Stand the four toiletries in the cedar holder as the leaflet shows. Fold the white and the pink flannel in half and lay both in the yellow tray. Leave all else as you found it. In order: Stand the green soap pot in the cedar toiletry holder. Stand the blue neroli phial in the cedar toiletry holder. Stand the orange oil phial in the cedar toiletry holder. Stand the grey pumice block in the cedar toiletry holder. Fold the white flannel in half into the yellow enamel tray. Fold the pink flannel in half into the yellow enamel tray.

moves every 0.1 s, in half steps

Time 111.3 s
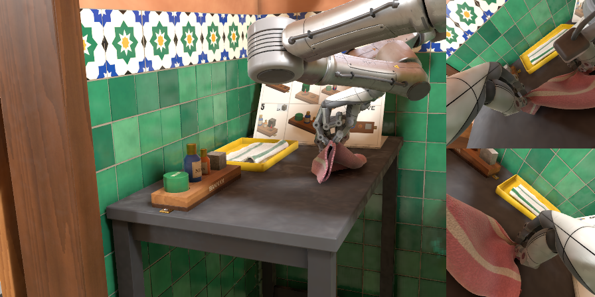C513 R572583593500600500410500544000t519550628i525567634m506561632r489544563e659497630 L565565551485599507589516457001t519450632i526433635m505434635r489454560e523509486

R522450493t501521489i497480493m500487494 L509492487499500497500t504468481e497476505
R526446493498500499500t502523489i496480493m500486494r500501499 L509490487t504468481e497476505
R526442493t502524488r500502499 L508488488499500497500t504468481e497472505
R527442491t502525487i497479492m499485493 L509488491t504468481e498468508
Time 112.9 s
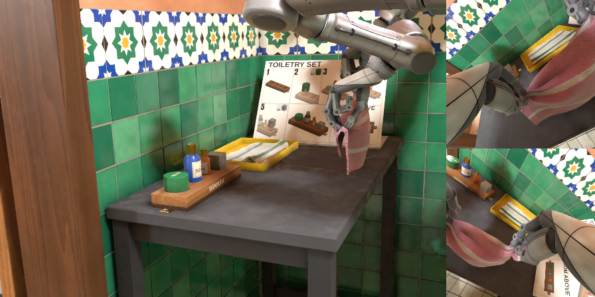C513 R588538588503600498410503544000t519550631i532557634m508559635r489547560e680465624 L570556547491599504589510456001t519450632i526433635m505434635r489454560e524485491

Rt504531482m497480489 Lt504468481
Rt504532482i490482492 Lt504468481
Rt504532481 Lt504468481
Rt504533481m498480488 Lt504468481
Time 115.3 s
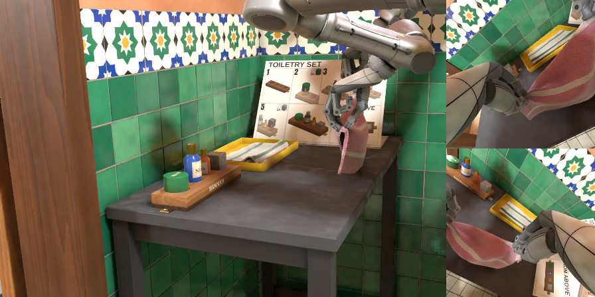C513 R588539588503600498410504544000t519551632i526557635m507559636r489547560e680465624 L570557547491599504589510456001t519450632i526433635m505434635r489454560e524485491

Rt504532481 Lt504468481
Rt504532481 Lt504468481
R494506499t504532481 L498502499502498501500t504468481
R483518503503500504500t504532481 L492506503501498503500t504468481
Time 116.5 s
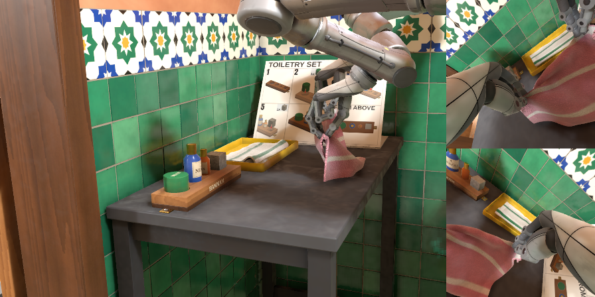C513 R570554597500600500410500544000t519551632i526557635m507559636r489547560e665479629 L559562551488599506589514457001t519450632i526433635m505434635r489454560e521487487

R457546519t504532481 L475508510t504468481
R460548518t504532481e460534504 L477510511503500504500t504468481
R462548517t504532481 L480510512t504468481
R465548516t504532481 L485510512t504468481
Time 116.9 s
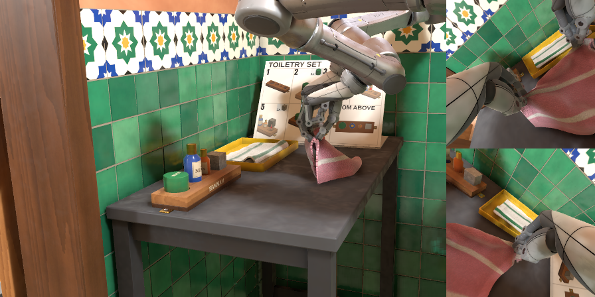C513 R561565601501600500410500544000t519551632i526557635m507559636r489547560e657486630 L554564554486599506589516457001t519450632i526433635m505434635r489454560e521487487

R469548513t504532481 L487510513502500501500t504468481
R471544512t504532481 L487510513t504468481
R474542511t504532481 L487508516503500504500t504468481
R475544510t504532481 L491504518t504468481
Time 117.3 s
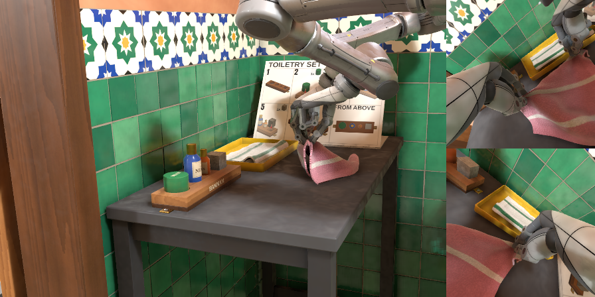C513 R555575605500600500410500544000t519551632i526557635m507559636r489547560e651493630 L551566558485599507589517457001t519450632i526433635m505434635r489454560e521489487

R477542511t504532481 L495502518t504468481
R479540510t504532481 L497500519502500501500t504468481e508496511
R483534507t504532481 L497498519503500504500t504468481
R487530504t504532481 L498498517t504468481
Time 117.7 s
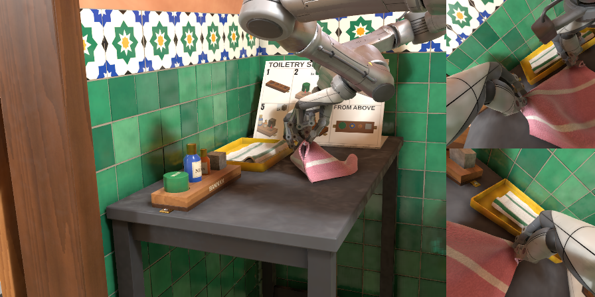C513 R550583607500600500410500544000t519551632i526557635m507559636r489547560e647499629 L550567562484598508589518458001t519450632i526433635m505434635r489454560e523488489

R492520503t504532481 L502498510t504468481
Rt504532481 Lt504468481
Rt504532481 Lt504468481
Rt504532481 Lt504468481
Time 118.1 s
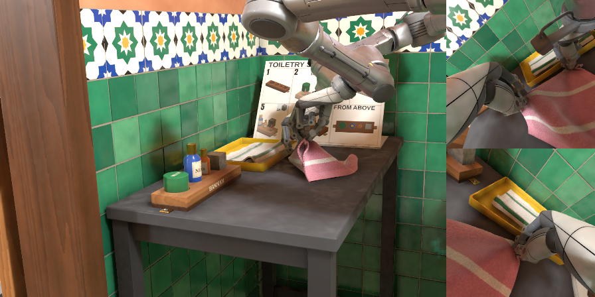C513 R549586608500600500410500544000t519551632i526557635m507559636r489547560e646501629 L550567564483598508589519458001t519450632i526433635m505434635r489454560e524489490

Rt504532481 Lt504468481
Rt502525486i496485493m498484490r500499501 L499498497t504468481
R501500498t498499499i499504499m499503497r500498505 Lt504468481
R499498497t495473502i500522501m499523499r500496508 L498498495501502503500t504468481
R499496497t494466503i500525501m499528499r500498508 L499498493t504468481
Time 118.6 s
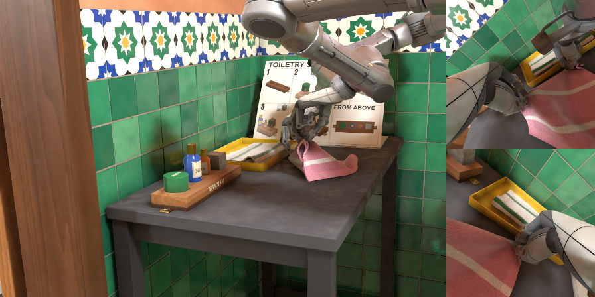C513 R549586608500600500410500544002t518547632i526563635m507567635r489544565e646501629 L550567564482598509588520457001t519450632i526433635m505434635r489454560e523489490

R499492497t494463502i499526500m499525500r500499506 L499498493t504468481
R501488498t497483500i499516499m499519500 L499496493t504468481
R504482496t499494500i500506500m499512500 L499496493502500501500t504468481
R507474495500502500500m500506500 L499496493t504468481
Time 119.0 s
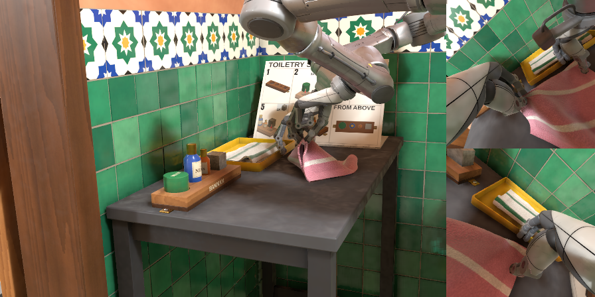C513 R549584608500600500410500544062t512513634i525589635m506593635r489543571e646500629 L549567563481598509588521457001t519450632i526433635m505434635r489454560e523488490

R514472489t500501500i500498500m501498500 L499498493501500503500t504468481
R524476483500504500500m501494501 L499498493t504468481
R534486477500504500500m500493501 L499498493t504468481
R540496473500506500500 L499498493t504468481
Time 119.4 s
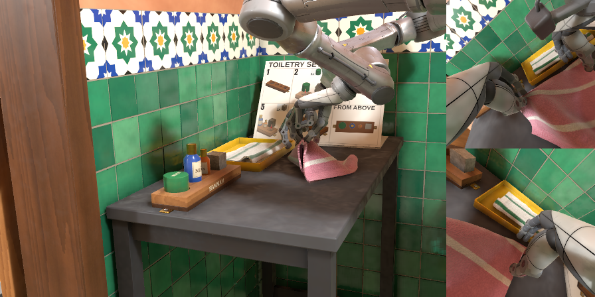C513 R552580606500600500411499546058t513514634i525587635m507590635r489543571e650497630 L549567562480598509588522457001t519450632i526433635m505434635r489454560e523488489

R541504472m500498500 L501498494502502501500t504468481
R540506471499504497500 L500498496t504468481
R535510475499504497500 Lt504468481
R527514482500504500500 Lt504468481
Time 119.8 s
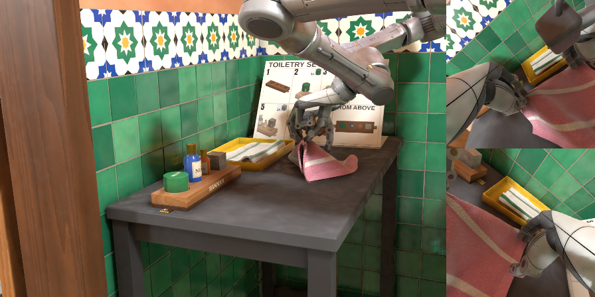C513 R561581600500600500413500549057t513514634i525587635m507587636r489543571e653498630 L549566561480597510587522457001t519450632i526433635m505434635r489454560e522488489

R517518488 Lt504468481
R508522493 Lt504468481
R503524495 Lt504468481
R502522496 Lt504468481
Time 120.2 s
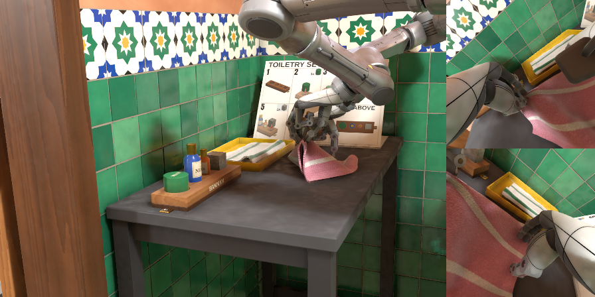C513 R563586599500600500413500550057t513514634i525587635m507587635r489543571e654501629 L549567561480597510587522457001t519450632i526433635m505434635r489454560e522489489

R502516496 Lt504468481
Lt504468481
Lt504468481
Lt504468481
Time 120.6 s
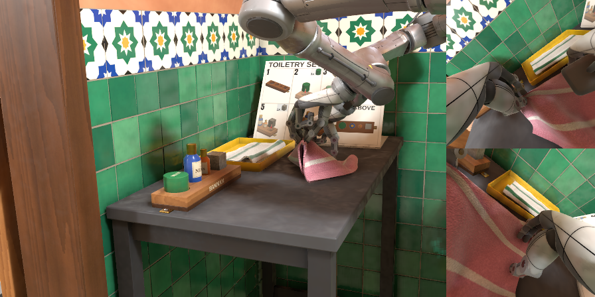C513 R563587599500600500413500550057t513514634i525587635m507588635r489543571e654502629 L549566561480597510587522457001t519450632i526433635m505434635r489454560e522489489

Lt504468481
Rt501504500i500496500m500496500 Lt504468481
Rt501505500i500495500m500495500 Lt504468481
Lt504468481
Ri500495500m500495500 Lt504468481
Rt501504500i500495500m500495500 Lt504468481
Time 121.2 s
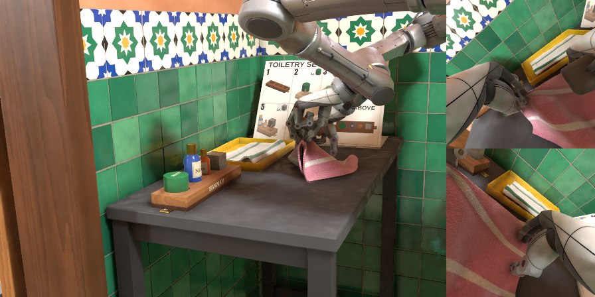C513 R563588599499600500413499550052t513516634i525583635m507585636r489543571e654502629 L549567561480597510587522457001t519450632i526433635m505434635r489454560e522489489

Ri500495500m500495500 Lt504468481
Rt501505500i500495500m500494500 Lt504468481
Ri500495500m500499500 Lt504468481
Rt501505500i500495500 Lt504468481
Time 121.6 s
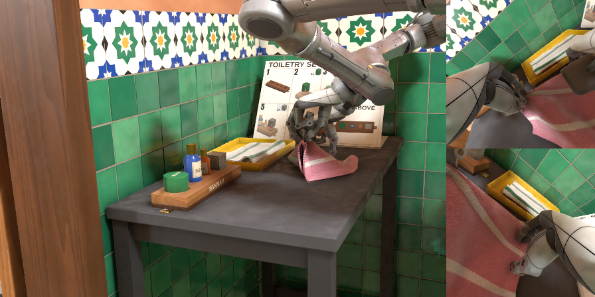C513 R563587599499600500413499550047t513518634i525579636m507585636r489543571e654502629 L549567561480597510587522457001t519450632i526433635m505434635r489454560e522489489

Rt501505500i500494500 Lt504468481
Rt501505500i500494500 Lt504468481
Rt501506500i500494500 Lt504468481
Ri500493500 Lt504468481
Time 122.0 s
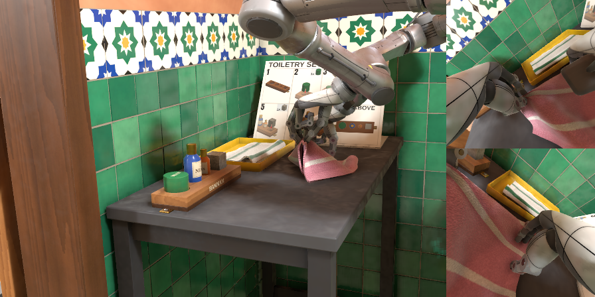C513 R563587599499600500413499550044t514520635i526576636m507585636r489543571e654502629 L549567561480597510587522457001t519450632i526433635m505434635r489454560e522489489

Rt501506500i500497499 Lt504468481
Rt501506500 Lt504468481
Rt501507500 Lt504468481
Lt504468481
Rt501504499i500499500 Lt504468481
Rt502520495i499490498m500491498r500500499 Lt504468481
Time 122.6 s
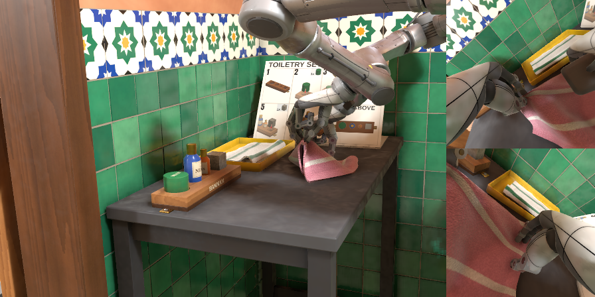C513 R563587599500600500413500550041t514523635i526575636m507585636r489543571e654502629 L549566561480597510587522457001t519450632i526433635m505434635r489454560e522489489

Rt504535488i498483495m499483495r500500497 Lt504468481
Rt505541483i497479493m499479493 Lt504468481
Rt502528487i498484494m499484495r500500497 Lt504468481
Rt501521490i498485495r500500497 Lt504468481
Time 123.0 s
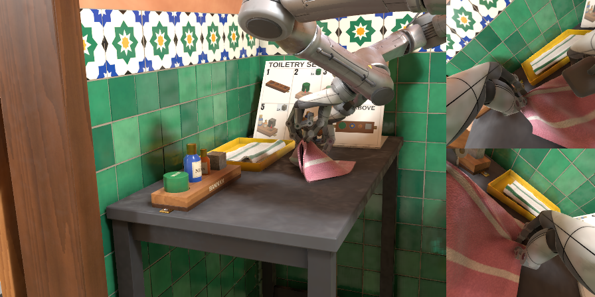C513 R563588598500600500413500550003t519547629i525565633m506568631r489543567e654502629 L549567561480597510587522457001t519450632i526433635m505434635r489454560e522489489

Rt502522489i498483494m500491497r500500497 Lt504468481
R501492498t502523489i498481494m500490497r500501497 Lt504468481
R501482498t502524488i498480493m500489496r500501497 Lt504468481
R501472498t502525487i497479493m500488496r500501497 Lt504468481
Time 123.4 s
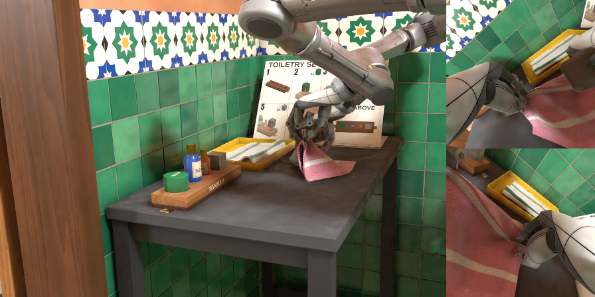C513 R563586599500600500413500550002t518548630i526564635m506567632r489544563e654501629 L549567561480597510587522457001t519450632i526433635m505434635r489454560e522489489

R502464501t503527486i496479492m500487495r500501497 Lt504468481
R503462504t503527486 Lt504468481
R504462504t503529485i496478491m499487494r500501499 Lt504468481
R504472502t503529485m499486494r500502499 Lt504468481
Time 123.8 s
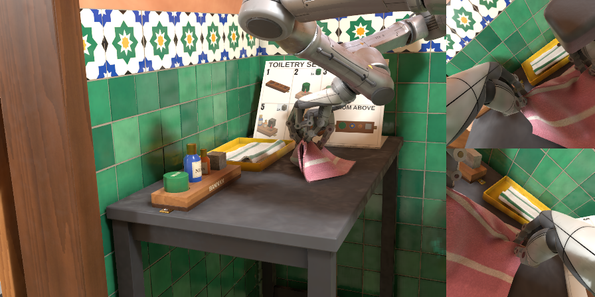C513 R564579600500600500413500550001t518548631i529562635m506566633r489546561e656496630 L549566561480597510587522457001t519450632i526433635m505434635r489454560e522488489

Rt503529484i494478491 Lt504468481
Rt503530484m500484493 Lt504468481
Rt503530483 Lt504468481
Rt504531483i492478490 Lt504468481
Rt504531483m498484492 Lt504468481
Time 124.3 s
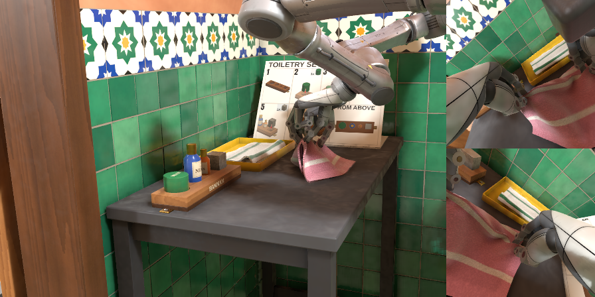C513 R564578600500600500413500550000t518547631i529562636m507566634r489547560e656495630 L549567561480597510587522457001t519450632i526433635m505434635r489454560e522489489

R502484501500498500500t504531483 L497492496501498503500t504468481
R504464506502496501500t504531483 L493484496502498505500t504468481
R503448513502492501500t504531482i493477490 L490476497502498505500t504468481
R502442514502490501500t504531482 L489472499504500506500t504469481e498480499
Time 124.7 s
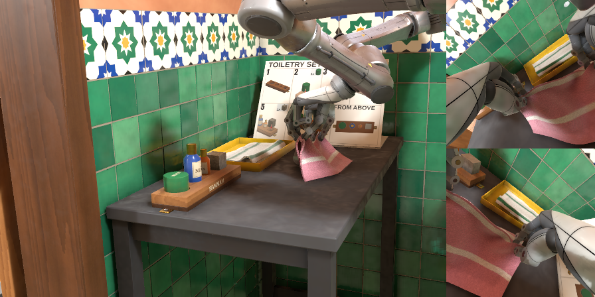C513 R564572601499600501412499547001t518548631i527563636m506565634r489547560e658491630 L547564561478597511587525458001t519450632i526433635m505434635r489454560e522487488

R499438520501494503500t504531483i495476490 L487468509504500506500t504469481e501476503
R494434526504496506500t504531482i498475489 L485464521503500508500t504469481e504474509
R490432533504498509500t504531482 L482460531t504469482
R486434536504500509500t504531483i501474489 L481460537504500506500t504469482
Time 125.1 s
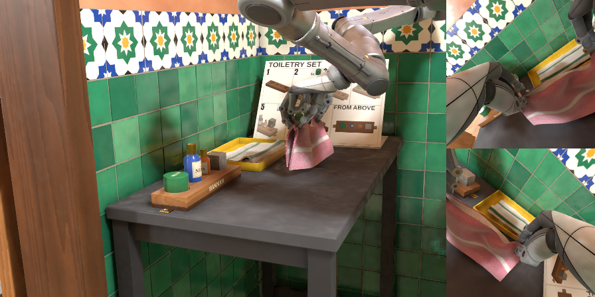C513 R563560607496600503410495544000t518548631i527563636m505565634r489547560e664482630 L544557566473596512586529458001t519450632i526433636m505434635r489454560e523482490

R477440540504500509500t504531483 L472458542504500506500t504469481
R464448545504500509500t504531482m501484492 L462458548504500506500t504469481e509478509
R450464551504500509500t504531482e481496502 L447466552504500506500t504469481e506480505
R439482554504500509500t504531482 L437480553505502507500t504469481e504490504
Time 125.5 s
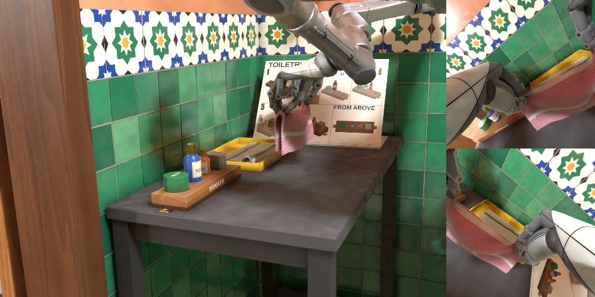C513 R556549617490599505411488543000t518549631i523564637m507565634r489547560e664479629 L536550576470594514585533459001t519450632i526432636m505434635r489454560e524477491

R432492555504500509500t504531483 L431492552505502507500t504469482e505502507
R428498553504500509500t504531483 L428498553504500506500t504469482e508510511
R428498553505500512500t504531482 L428496553504500506500t504469481e511516514
R431500552505502512500t504531482 L429498552505500507500t504469481e511522514
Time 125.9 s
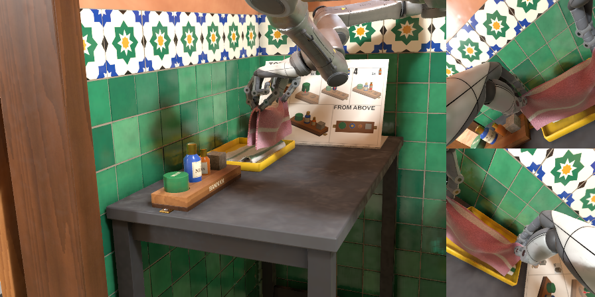C513 R541549629484598508411482543000t519549631i523564637m507565634r489547560e655482630 L521549588466593515584537460001t519450632i526432636m505434635r489454560e526478493

R430498554506502510500t504531482 L429498552505502507500t504469481e515520519
R428500553506500510500t504531482 L426500552505502507500t504469481e520524523
R429502552506500510500t504531482 L426500552t504469481e521532524
R432502551506500510500t504531482 L428500549503500504500t504469481e524536528
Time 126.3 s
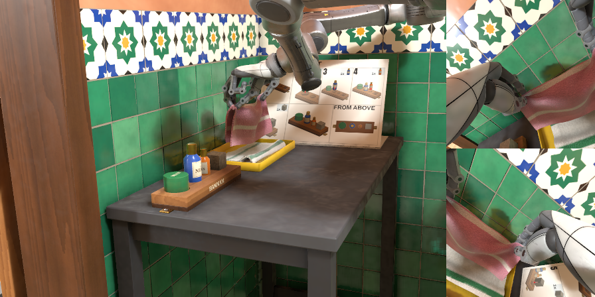C513 R526549641478597511413475542000t519549631i523564637m507565634r489547560e645487630 L506549599462591517582541460000t519450631i526432636m505434635r489454560e529482497

R441508542504500509500t504531482 L439508541t504469481e528538528
R451516531504500506500t504531482 L451516531t504469481
R463526519t504531482 L463526519t504469481
R472538511503500504500t504531482 L472536511t504469481
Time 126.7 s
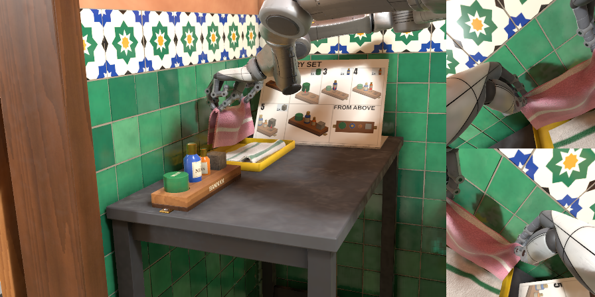C513 R515552649474596512414472542000t519549631i523564637m507565634r489547560e635492628 L495552607462591517582542460000t519450631i526432636m505434635r489454560e534489502

R490540502t504531482 L487538503t504469481
R511538492t504531482 L509540491t504469481
R526532484t504531482 L528536485t504469481
R535530480t504531482 L535530480502500501500t504469481e501516498
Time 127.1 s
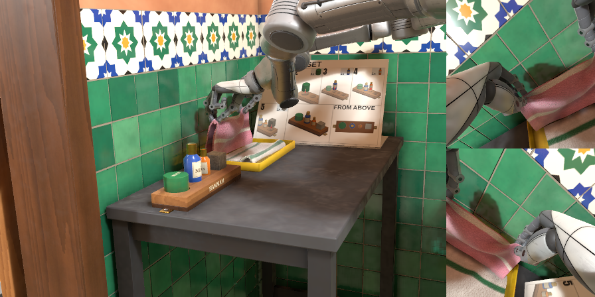C513 R515560648473595513414470542000t519549631i523564637m507565634r489547560e635496628 L495560607462591518582542460000t519450631i526432636m505434635r489454560e535495502

R537530476501500503500t504531482 L538530479t504469481e502512501
R539534477t504531482 L538532479t504469481
R538534479500500500500t504531482 L538534479t504469481
R538534479t504531482 L538534479t504469481
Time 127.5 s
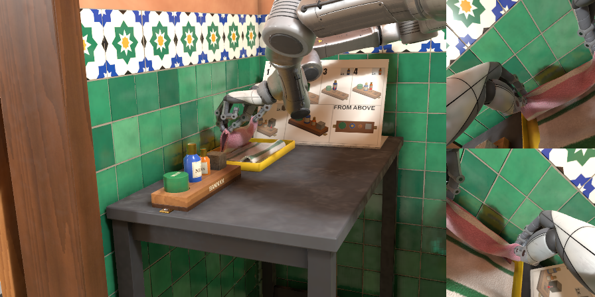C513 R523567645472595514414469542000t519549631i523564637m507565634r489547560e642499629 L503567603461590518581543461000t519450631i526432636m505434635r489454560e534497501

R537534481t504531482 L536536478t504469481
R537534481t504531482 L535534480t504469481
R534534481t504531482 L534534481t504469481e509524505
R530532481t504531482 L530532484t504469481e511520505
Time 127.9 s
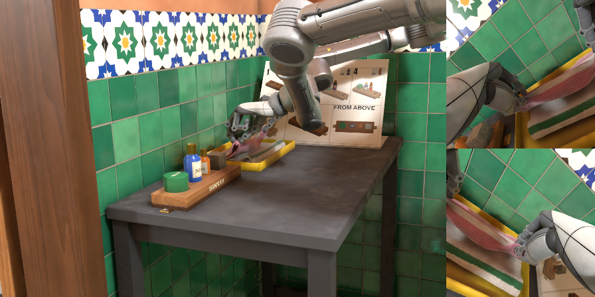C513 R530575641472595513414469542000t519549631i523564637m507565634r489547560e648503629 L510575600462590518582543461000t519450631i526432636m505434635r489454560e534501500

R527530482t504531482 L528530485t504469481e511520505
R526528484t504531482 L525528486t504469481
R519518489t504531482 L520520488t504469481
Rt504531482 Lt504469481
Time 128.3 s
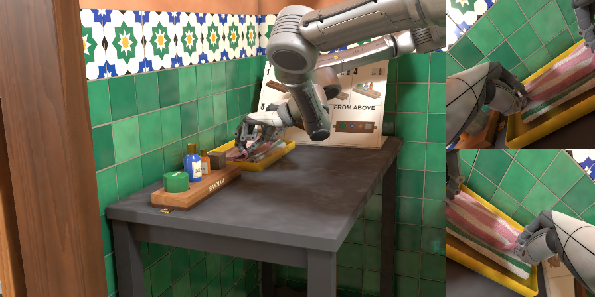C513 R535580639472595513414469542000t519549631i523564637m507565634r489547560e651506628 L515581597462591518581542461000t519450631i526432636m505434635r489454560e536505500

Rt504531482 Lt504469481
R502498496t504531482 Lt504469481
Rt504531482 Lt504469481
Rt504531482 Lt504469482
Rt502523488i499480492m499489495r500499502 Lt502478488i497516494m501513493r500500501
Rt498497499i502500498m499504499r500497506 Lt498504499i499500498m501498498r500502505
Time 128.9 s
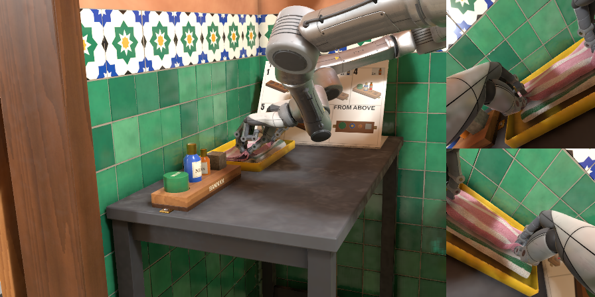C513 R535581639473595513414469542000t519549631i523564637m507565634r489547560e651506628 L515581597462591518582542461001t519450631i526432636m506433635r489454560e536505500

R501494498t495472503i503517499m500519501r500498507 L500494496t494530503i500484500m501483500r500502508
Rt494465503i502519499m500522501r500499506 Lt494536503i500480500m501479501r500500507
R502492496t495469501i501521499m500518501r500499506 L501492498t495531501m501482501r500501506
R502492496t498487500i500510500m500507501 L501492498t498513499m500493500
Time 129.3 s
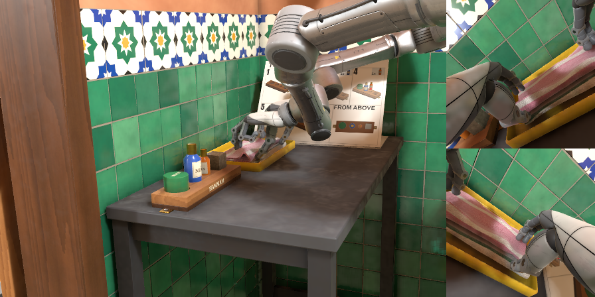C513 R535580639473595513414469542053t513517634i526584635m507587635r489544569e651506628 L515580597462591518581542461054t513483634i525414635m507413635r489455569e535504500

R509488496498500495500t500497500m500501500 L503490495496500491500t500503500i500499500m500499500
R517488493494500486500 L505490489490500479500
R528486489493500483500i500499500 L510488489487500473500
R539490484492500485500 L515488488489500474500e491474495
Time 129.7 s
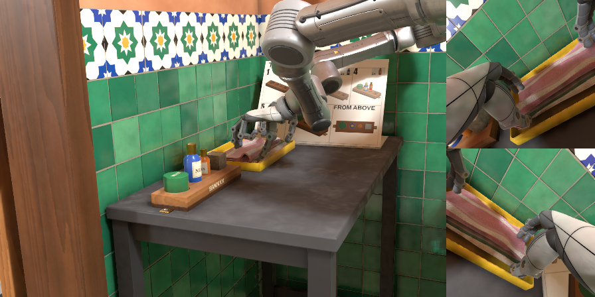C513 R538578638480597510412477543058t512513634i526588636m507588635r489543571e651501629 L516579596472595513586531458058t513486634i525412635m507412635r489456571e533501499

R552488477493500487500 L525490481490500479500
R556482470494500490500 L538492474493500483500
R557464462498500495500 L546488467493500487500
R558442456501500503500 L548476462
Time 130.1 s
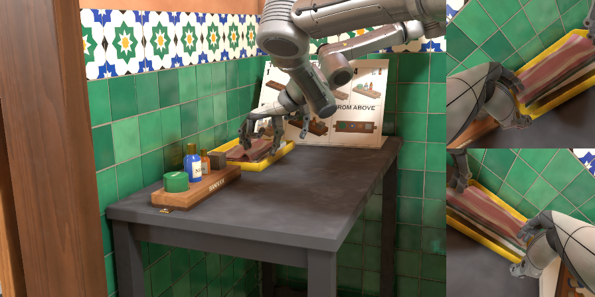C513 R548576634486599507411484544058t513514634i526588636m507588635r489543571e659494630 L522578592484598508589518457058t513486634i525412635m507412635r489456571e530497497

R559428449504500506500 L552458455e485466490
R560424448504500509500 L553440448503500504500e483454489
R557426450504500509500 L554428447504500506500e484450487
R552430455503500508500 L553426444504500509500e486452488
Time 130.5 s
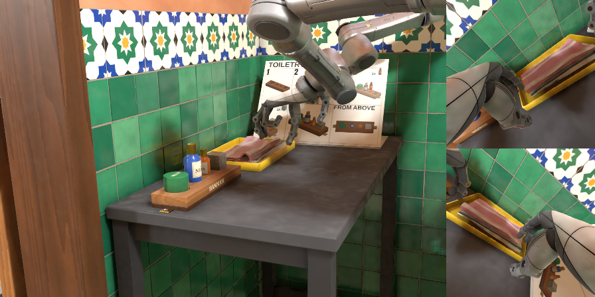C513 R561560623480597510413478543058t513514634i526588636m507588635r489543571e672483629 L534567582483598509588519457058t513486634i525413635m507412635r489456571e526488493

R541444463502500505500 L549430447503500508500
R529462474503500504500 L547436452503500508500
R514478485 L537450463
L524464474500500504500
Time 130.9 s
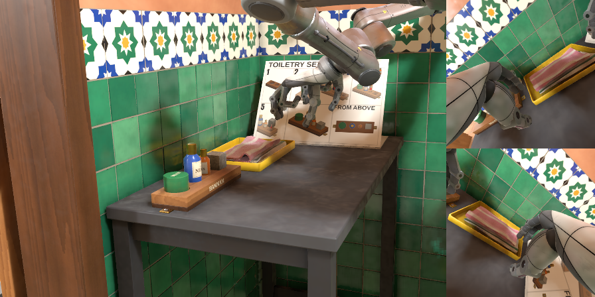C513 R567552618477597512413474543058t513514634i526588636m507588635r489543571e678477627 L543554573478597512587525458058t513486634i525413635m507412635r489456571e524480491

R502496496 L513480484
hold
hold
hold
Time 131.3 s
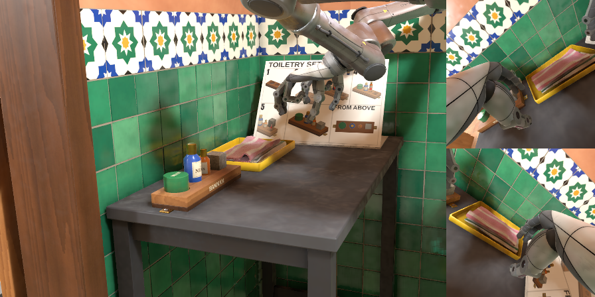C513 R567552618477597512413474543058t513514634i526588636m507588635r489543571e678476627 L544552571477597511587526457058t513486634i525413635m507412635r489456571e524479491

hold
hold
hold
hold
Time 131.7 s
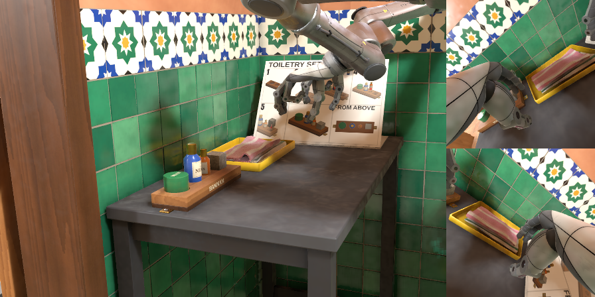C513 R567552618477597512413474543058t513514634i526588636m507588635r489543571e678476627 L544552571477597511587526457058t513486634i525413635m507412635r489456571e524479491

hold
hold
hold
hold
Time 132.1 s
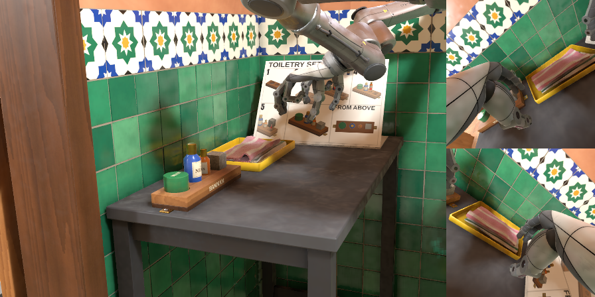C513 R567552618477597512413474543058t513514634i526588636m507588635r489543571e678476627 L544552571477597511587526457058t513486634i525413635m507412635r489456571e524479491

done
